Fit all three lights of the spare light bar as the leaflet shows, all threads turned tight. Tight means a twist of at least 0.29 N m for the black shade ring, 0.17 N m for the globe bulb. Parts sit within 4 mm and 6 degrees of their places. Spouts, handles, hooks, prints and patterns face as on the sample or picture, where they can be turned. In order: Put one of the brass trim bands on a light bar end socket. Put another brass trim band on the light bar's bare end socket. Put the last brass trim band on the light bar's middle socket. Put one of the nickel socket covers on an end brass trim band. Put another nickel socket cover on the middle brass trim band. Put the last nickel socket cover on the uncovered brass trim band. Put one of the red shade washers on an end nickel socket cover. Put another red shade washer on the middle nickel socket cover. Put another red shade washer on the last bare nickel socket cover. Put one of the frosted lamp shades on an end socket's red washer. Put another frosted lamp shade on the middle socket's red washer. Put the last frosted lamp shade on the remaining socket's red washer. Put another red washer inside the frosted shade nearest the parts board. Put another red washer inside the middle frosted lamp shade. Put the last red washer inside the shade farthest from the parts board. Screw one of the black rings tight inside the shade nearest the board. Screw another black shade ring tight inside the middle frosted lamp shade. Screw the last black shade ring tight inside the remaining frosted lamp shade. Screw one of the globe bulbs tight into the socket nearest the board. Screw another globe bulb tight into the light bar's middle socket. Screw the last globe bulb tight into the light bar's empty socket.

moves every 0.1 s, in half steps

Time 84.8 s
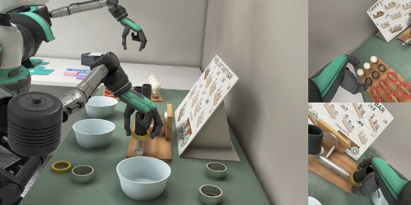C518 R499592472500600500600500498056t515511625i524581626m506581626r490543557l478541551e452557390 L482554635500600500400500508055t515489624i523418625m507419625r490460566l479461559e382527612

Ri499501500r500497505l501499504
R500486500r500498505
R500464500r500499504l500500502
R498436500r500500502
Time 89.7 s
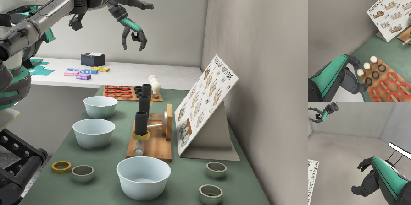C518 R499498481590530532496433575056t515511625i523582626m506582626r490540566l478539560e434529371 L482554635500600500400500508055t515489624i523418625m507419625r490460566l479461559e382527612

R476522447533532585500e486486491
R462532449525530581500e488486492
R448540454519528575500e488484492
R438546456513526570500e488486494
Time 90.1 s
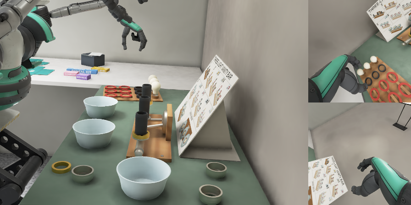C518 R491505471570567525543432559056t515511625i523582626m506582626r490540566l478539560e431527369 L482554635500600500400500508055t515489624i523418625m507419625r490460566l479461559e382527612

R428548459509526566500
R422548457502526562500
R420546459498524556500
R422542459494520550500e494488502
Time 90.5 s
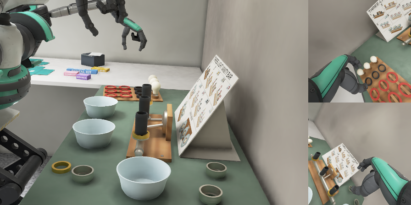C518 R472517462536592517581461544056t515511625i523582626m506582626r490540566l478539560e427524368 L482554635500600500400500508055t515489624i523418625m507419625r490460566l479461559e382526612

R424536459492518544500e496492500
R428532461490518538500e498492500
R434524463487516531500e494484500
R441524466487514527500e498490502
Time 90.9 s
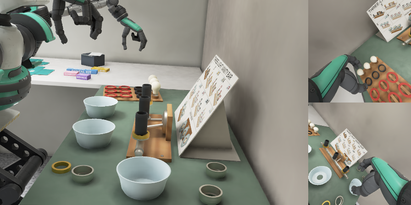C518 R456523453513599507592486535056t515511625i523582626m506582626r490540566l478539560e425523367 L482553635500600500400500508055t515489624i523418625m507419625r490460566l479461559e382527612

R451518470489510522500e498492502
R461516476491508518500e500496500
R471508481492506512500e500492502
R479508487494504508500e502496502
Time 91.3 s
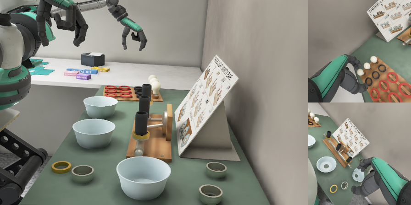C518 R448526448501600501595498530056t515511625i523582626m506582626r490540566l478539560e424522366 L482554635500600500400500508055t515489624i523418625m507419625r490460566l479461559e382527612

R488506492
hold
hold
hold
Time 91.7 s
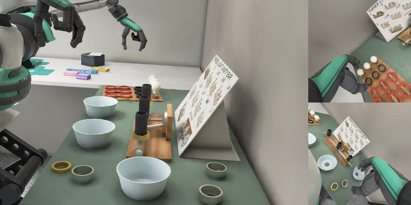C518 R447526447500600500595500530056t515511625i523582626m506582626r490540566l478539560e424522366 L482554635500600500400500508055t515489624i523418625m507419625r490460566l479461559e382527612

R500508500500494500500t500499500i500501500m500501500
R500516500500482500500t500493500i500507500m500507500
R500536500498458502500i500507500
R500552500498438500500
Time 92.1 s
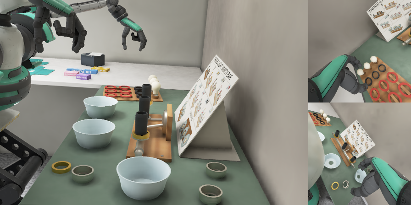C518 R447531448500600499587501549069t515505625i523589626m506588626r490540566l478539560e421526364 L482554635500600500400500508055t515489624i523418625m507419625r490460566l479461559e382527612

R500556498500436500500
R500550498502442500500
R500552500500440500500
R500558500500432500500
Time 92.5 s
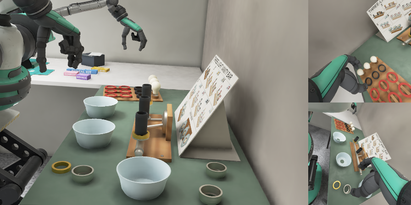C518 R447541448500600500557501582070t515504625i523589626m506589626r490540566l478539560e410535359 L482554635500600500400500508055t515489624i523418625m507419625r490460566l479461559e382527612

R500564500500426500500
R500564498500424500500
R500566500500422500500e514516501
R500564500500422500500e532518507
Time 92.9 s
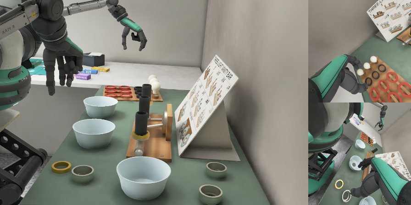C518 R447554448499600500506500600070t515504625i523589626m506589626r490540566l478539560e407538358 L482554635500600500400500508055t515489624i523418625m507419625r490460566l479461559e382527612

R500564500500422500500e547522512
R500566500500426500500
R500580500500446498500
R500596500500468498500
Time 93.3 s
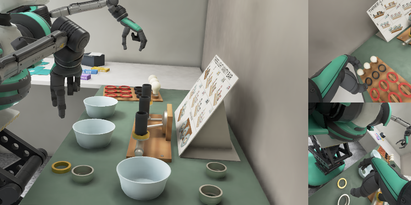C518 R447569448499600500462499593070t515504625i523589626m506589626r490540566l478539560e415544360 L482554635500600500400500508055t515489624i523418625m507419625r490460566l479461559e382527612

R498608500498484498500
R500612500
R500606498
R500594498
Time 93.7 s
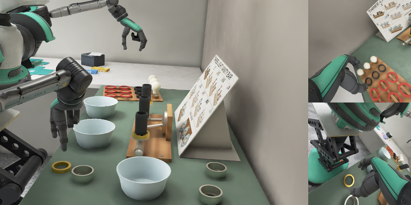C518 R447592447499600499458500591070t515504625i523589626m506589626r490540566l478539560e413549360 L482554635500600500400500508055t515489624i523418625m507419625r490460566l479461559e382527612

R498570500
R500544500
R500522500
R500512500
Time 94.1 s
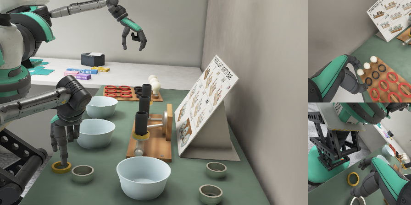C518 R447600447500600499458501591070t515504625i523589626m506589626r490540566l478539560e412551360 L482554635500600500400500508055t515489624i523418625m507419625r490460566l479461559e382527612

hold
hold
hold
R502520500502500500500t500504500i500496500m500495500
R504536500
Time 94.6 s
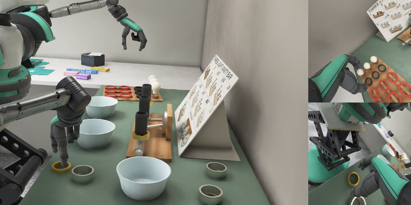C518 R447601447500600500458500591068t515505625i523588626m506588626r490540566l478539560e411552360 L482554635500600500400500508055t515489624i523418625m507419625r490460566l479461559e382527612

R502542500t500504500i500496500m500495500
R500534500t499504500i500496500m500495500
R500522500t499504500i500495500m500495500
Rt500504500i500495500m500494500
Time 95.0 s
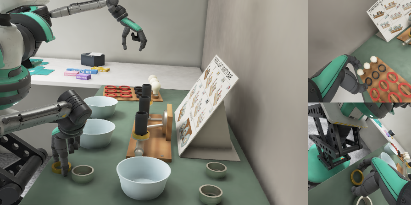C518 R447608447500600500458500591057t515510625i523583626m506582625r490540566l478539560e411553361 L482554635500600500400500508055t515489624i523418625m507419625r490460566l479461559e382527612

Rt500504500i500495500m500495500
Rt500504500i500495500m500495500
Rt500504500i500495500m500494500
Rt500504500i500495500m500495500
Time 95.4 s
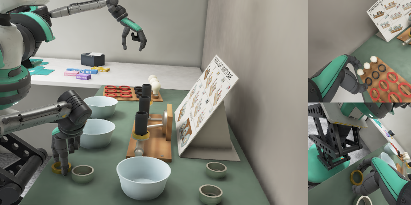C518 R447608448500600500458499591049t515514625i524579626m506576626r490540566l478539560e411553361 L482554635500600500400500508055t515489624i523418625m507419625r490460566l479461559e382527612

Rt500504500i500495500m500495500
Rt500499500i500494500m500500499
Rt500501500i500499500m500499500
Rt501509499i500496499m500495499r500500499l501500499
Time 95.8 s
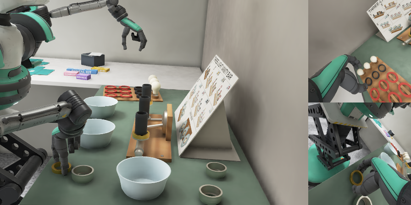C518 R447608448500600501458499591047t515513625i524576626m506575625r490540566l478539560e411553361 L482554635500600500400500508055t515489624i523418625m507419625r490460566l479461559e382527612

R500502500t501518497i499492498m500491498r500500497l501500497
R502482502498498500500t502524496i499488498m500489497e508490500
R506456508500496500500r500500497l500500497
R521434527500492500500t502523495i499488498m500488496r500500497
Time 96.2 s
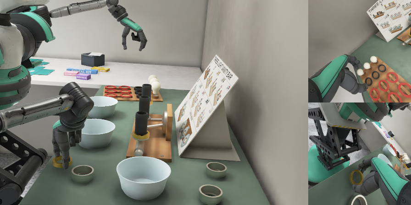C518 R448603448500600500457500590043t515516625i524575625m506573625r490540563l479540556e413552361 L482554635500600500400500508055t515489624i523418625m507419625r490460566l479461559e382527612

R536428547500488500500r500500497l501500498
R553438566500486500500r500500497l501501498
R563452578500484500500e617520571
R567458583500484500500r500501497l500500498
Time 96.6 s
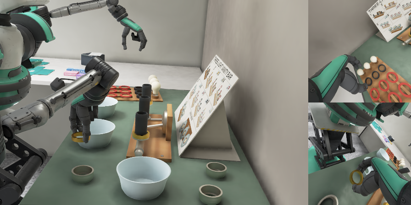C518 R460589463499600500447500585043t515516624i524575625m507573625r490540559l479540554e432557371 L482554635500600500400500508055t515489624i523418625m507419625r490460566l479461559e382527612

R565460583500484500500
R565460583500486500500l500501498
R565462583500486498500
R565462583500486498500r499501499l500501499
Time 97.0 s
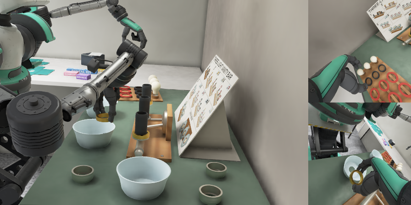C518 R474581480499600500438500579043t515516624i524575625m507573625r490541557l479541552e452557391 L482554635500600500400500508055t515489624i523418625m507419625r490460566l479461559e382527612

R565462583500484498500e560466604
R565462581500484498500e550458608
R565460581500484498500r500501499e540456612
R565462583502486500500e531454619
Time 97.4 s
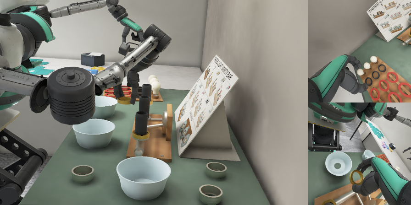C518 R486573495499600499431500572043t515516624i524575625m507573625r490542557l478541551e463549414 L482554635500600500400500508055t515489624i523418625m507419625r490460566l479461559e382527612

R565464581502486498500
R561468574500486498500
R551476564500488498500e495434616
R532494541500492498500e489450574
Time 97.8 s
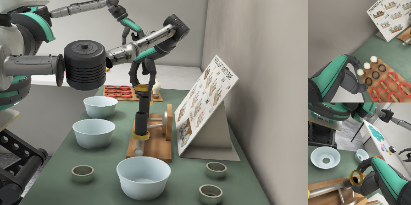C518 R499566512499600500424499564043t515516624i524575625m507573625r490542556l478541551e465538440 L482554635500600500400500508055t515489624i523418625m507419625r490460566l479461559e382527612

R517510517e493476530
R506516502e498494504
R504512498e500496496
Re500496496
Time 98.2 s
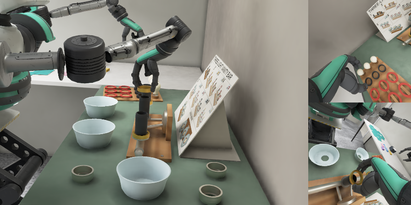C518 R500568513500600500423500564043t515516624i524575625m507573625r490542556l478541551e464535444 L482554635500600500400500508055t515489624i523418625m507419625r490460566l479461559e382527612

hold
hold
hold
hold
R500516500e500496498
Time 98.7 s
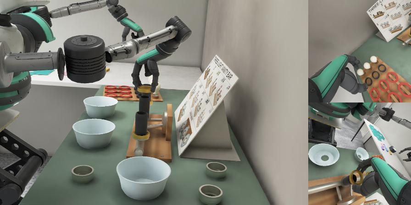C518 R500568513500600500423500564043t515516624i524575625m507573625r490542556l478541551e464535443 L482554635500600500400500508055t515489624i523418625m507419625r490460566l479461559e382527612

R500528502e500496496
R500530502e500498496
R500526500e500500496
R500528500e500500494
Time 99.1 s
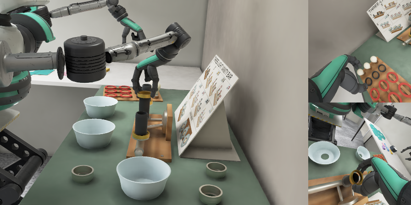C518 R500573513500600500423500564043t515516624i524575625m507573625r490542556l478541551e464535443 L482554635500600500400500508055t515489624i523418625m507419625r490460566l479461559e382527612

R498534498e502506494
R500542500e502514494
R500548500e502518496
R500552500
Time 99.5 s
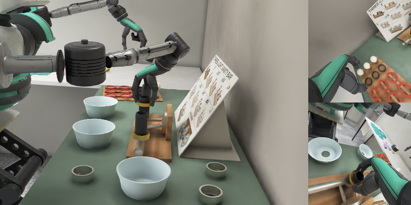C518 R500581513500600500423500564043t515516624i524575625m507573625r490542556l478541551e465538442 L482554635500600500400500508055t515489624i523418625m507419625r490460566l479461559e382527612

R500548498
R498546498
R500538500
R500524500
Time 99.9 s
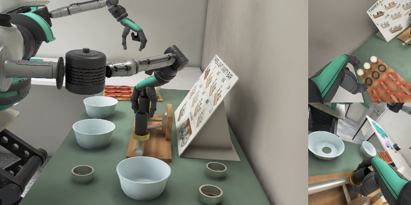C518 R500590513500600500423500564043t515516624i524575625m507573625r490542556l478541551e465543441 L482554635500600500400500508055t515489624i523418625m507419625r490460566l479461559e382527612

hold
hold
Rt502517497i499491498m499491497
Rt501506499i500497499m500497499
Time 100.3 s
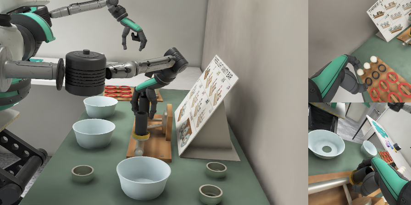C518 R500591513500600500423500564043t515515624i524575625m506573625r490542556l478541551e465543441 L482554635500600500400500508055t515489624i523418625m507419625r490460566l479461559e382527612

R500500500t500499500i500501500m500501500
Ri500502500m500502500
Rt500499500i500502500m500502500
Rt500498500i500502500m500502500
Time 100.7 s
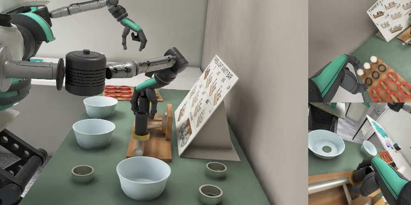C518 R500591513500600500423500564048t515513624i524577625m506575625r490542556l478541551e465543441 L482554635500600500400500508055t515489624i523418625m507419625r490460566l479461559e382527612

Rt500495500i500505500m500507500r500499501l500499501
Rt500497500r500497503l501498503
Rt500501500i499501500m500503500r500499506l500498505
R500486500t500498500i499505500m500505500r500499505
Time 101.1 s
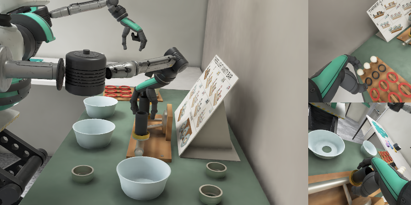C518 R500591513500600500423500564055t515511624i524581625m506581625r490540561l478539555e465543441 L482554635500600500400500508055t515489624i523418625m507419625r490460566l479461559e382527612

R500464500500504500500t500492500i500510500m500510500l500500502
R500434498500516500500t500490500i500511500m500511500r500500502l501500502e503462478
R502410494500528500500r500500502l501499502e502450462
R509402478500536500500r500500502l500500502e502450450
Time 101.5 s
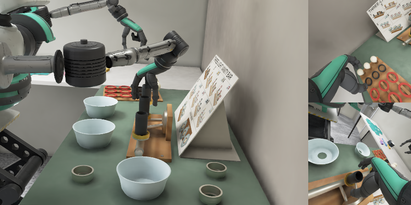C518 R501576512500600500433500574076t515501624i524592625m507593625r490540564l479538558e465537437 L482554635500600500400500508055t515489624i523418625m507419625r490460566l479461559e382527612

R518408457502538500500r500500502l500500502e500456438
R529438433502538500500r500500502e497470424
R539474412500538500500e493486414
R544510402500538500500e491502412
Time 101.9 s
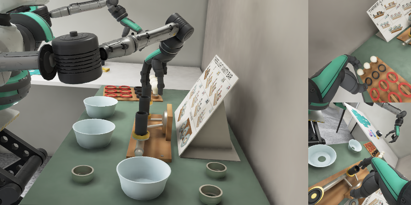C518 R506565500500600500452500588077t515501624i524593625m507593625r490540566l478539559e465531422 L482554635500600500400500508055t515489624i523418625m507419625r490460566l479461559e382527612

R546528402500538500500e485510415
R544536402500538500500e483514421
R544538404500538500500e479514427
R544538404500538500500e477514435
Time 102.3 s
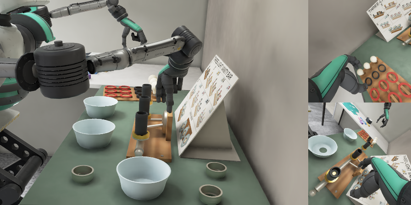C518 R517572478500600500482500598077t515501624i524593625m507593625r490540566l478539559e461534405 L482554635500600500400500508055t515489624i523418625m507419625r490460566l479461559e382527612

R544538404500538500500e476512441
R542538402500538500500e474510445
R542538402500538500500
R544536404500538500500
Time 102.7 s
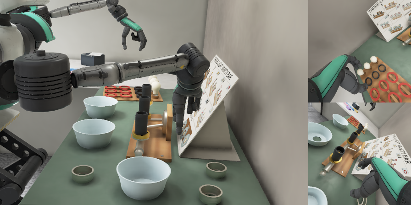C518 R526579457500600501509499600077t515501624i524593625m507593625r490540566l478539559e456537393 L482554635500600500400500508055t515489624i523418625m507419625r490460566l479461559e382527612

R544538404500538500500
R544538404498538500500
R544538404498538500500e481506475
R544538404500538498500e485504479
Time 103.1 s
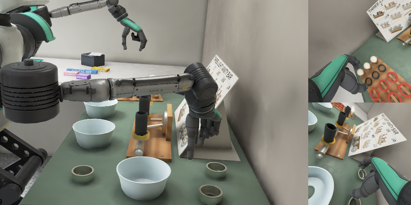C518 R535587437499600500536500593077t515501624i524593625m507593625r490540566l478539559e452540387 L482554635500600500400500508055t515489624i523418625m507419625r490460566l479461559e382527612

R544536404500538498500e487506482
R539538414500534500500e492510490
R531542429500530500500e496512494
R520538455500522500500
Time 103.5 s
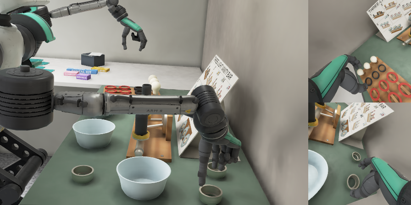C518 R542595421499600501557500582077t515501624i524593625m507593625r490540566l478539559e450542385 L482554635500600500400500508055t515489624i523418625m507419625r490460566l479461559e382527612

R509532480498512498500
R502522496
R500514500
R500506502500500500500
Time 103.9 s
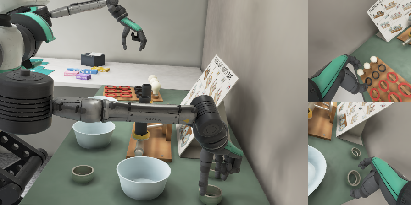C518 R543599419500600500560500580077t515501624i524593625m507593625r490540566l478539559e449544384 L482554635500600500400500508055t515489624i523418625m507419625r490460566l479461559e382527612

hold
hold
R498518502t500502500i500498500m500499500
R498532504t500506500i500494500m500495500
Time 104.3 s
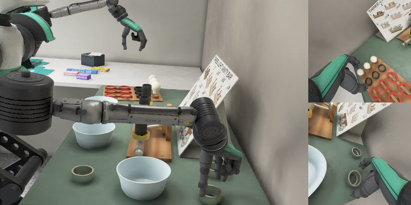C518 R543601420500600500560500580075t515502624i524591625m507592625r490540566l478539559e450545384 L482554635500600500400500508055t515489624i523418625m507419625r490460566l479461559e382527612

R498538504
R498532502t500505500i500494500m500495500
R498520500t500505500i500495500m500495500
Rt500505500i500495500m500495500
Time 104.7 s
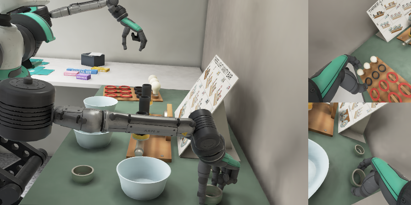C518 R543606420500600500560500580061t515509624i524584625m506585625r490540566l478539559e450548385 L482554635500600500400500508055t515489624i523418625m507419625r490460566l479461559e382527612

R500502500t500505500i500495500m500495500
R500502500t500505500i500495500m500495500
Rt500504500i500495500m500495500
Rt500499500i500499500m500495500
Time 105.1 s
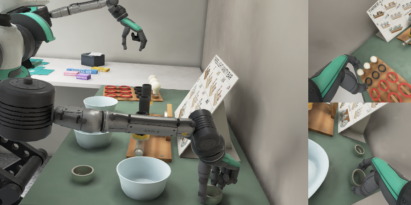C518 R543606420500600500560500580052t515512624i524579625m506579625r490540566l478539559e450548385 L482554635500600500400500508055t515489624i523418625m507419625r490460566l479461559e382527612

Ri500501500m500495500
Rt500508500i500497500m500498500r500500499
Rt501517498i499493499m500496498r500500497l501501498
Rt501523497i499490499m500492498
R500498500m500491498r500500497l501501497
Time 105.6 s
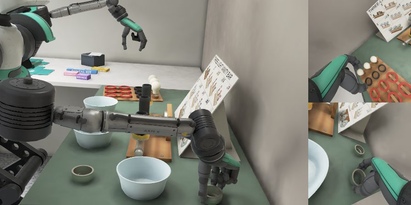C518 R543606420500600500560500580049t515514624i524578625m506579625r490540564l479539558e450548385 L482554635500600500400500508055t515489624i523418625m507419625r490460566l479461559e382527612

R498480502500502500500t501521497i499488499m500489498r500500497
R494456506500506500500i499488498r500500497l500500498
R481434523500516500500r500500497l500500498e477456471
R466426539500526500500
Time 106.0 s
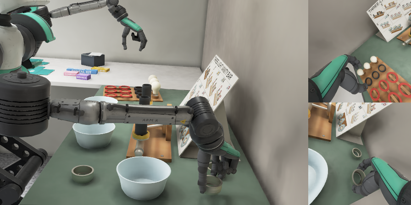C518 R541598422500600500564500577049t515514625i524577625m507578625r490540560l479540555e448543382 L482554635500600500400500508055t515489624i523418625m507419625r490460566l479461559e382527612

R448432558500532500500r500501497l500501498
R439444570500534500500
R435452577502536500500t502522496l500501498
R435454579502536500500
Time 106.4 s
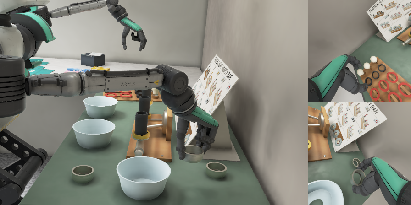C518 R531586433500600499578500562049t515514625i524577625m507578625r490541558l478541553e440534375 L482554635500600500400500508055t515489624i523418625m507419625r490460566l479461559e382527612

R433454579502534500500r500501499l500501498e490456498
R433454581500534500500
R433454579500534502500
R435456579502536502500r499501499
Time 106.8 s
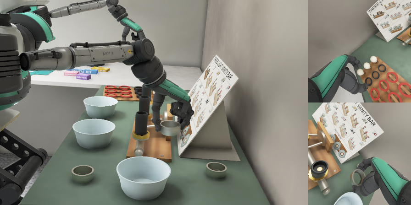C518 R516575452501600499592500538049t515514625i524577625m507578625r490542557l478542551e440526376 L482554635500600500400500508055t515489624i523418625m507419625r490460566l479461559e382527612

R435454579502536502500
R435456577502534502500
R443462568500530502500e526452549
R452472556500524500500e522456549
